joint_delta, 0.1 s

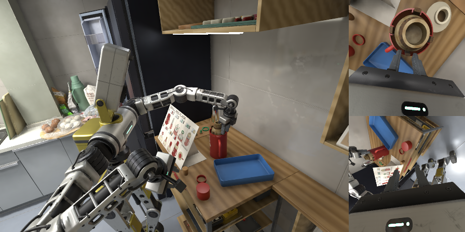R joints 109 87 -84 125 122 -77 -117, 343 -240 1167, 21 55 -81, -29 -76 -59, 42. L joints 102 17 -124 40 -65 91 152, 583 259 1026, -15 15 -98, 70 71 0, 29. Torso joints 469. Base. Camera 453 -672 1630, -16 88 -46, 99 11 -12

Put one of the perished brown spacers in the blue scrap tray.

L499499500499500500499471 B500500500
